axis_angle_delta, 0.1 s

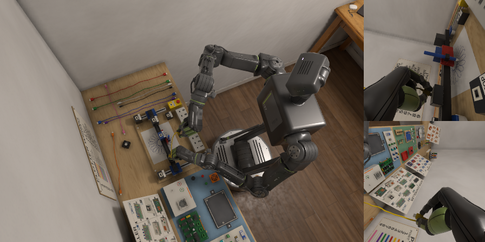R 559 81 460, 74 20 -64, -25 97 0, 2, tips 17 33 125, 16 56 127, 7 45 65, -10 42 58, -22 41 53. L 603 81 96, 77 7 -63, -44 77 -46, 0, tips 9 -46 121, 28 -57 127, 7 -45 63, -11 -43 56, -22 -42 51. Base. Camera 645 416 1424, -9 -37 -92, -98 17 3

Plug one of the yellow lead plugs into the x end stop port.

right position: 0.0 0.0 0.0; gripper: 0.0; thumb: 0.1 0.9 -0.2; index: 0.2 -1.0 -0.3; middle: 0.0 0.0 0.0; little: 0.0 0.0 0.0
left position: -0.1 -0.3 -0.2; rotation: 0.50 0.84 -0.20 1.4; thumb: 0.6 1.0 0.2; index: -1.1 0.1 -0.2; middle: -0.1 0.1 0.7; ring: 0.1 0.3 0.6; little: 0.1 0.3 0.6
base: 0.0 0.0 0.0
